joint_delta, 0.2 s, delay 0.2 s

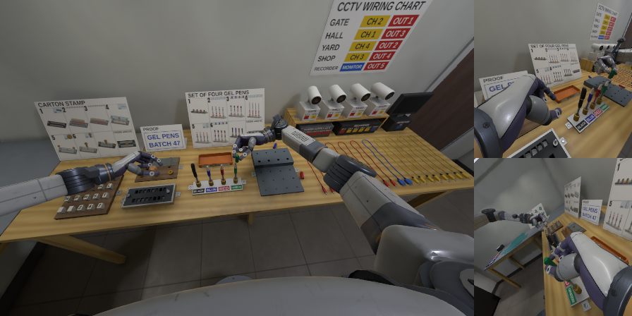R joints 58 24 -63 49 140 -85 -23, 547 -63 188, -78 55 -30, 56 83 7, 4, tips 15 32 124, 16 59 126, 7 44 71, -9 40 63, -21 39 57. L joints 93 71 -127 100 21 23 99, 533 249 175, 3 -73 -68, -92 24 -30, 10, tips 15 -29 124, 15 -64 125, 7 -44 74, -10 -40 66, -21 -39 60. Torso joints 727. Base. Head -7 49. Camera 128 -9 656, 66 -8 -75, -12 -99 0

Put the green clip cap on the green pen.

R506492492490499500542496t500503499i500498499m500500499r499501499l500501499 L500500500500500500500501t500500500i500500500m500500499l500500500 B500500500
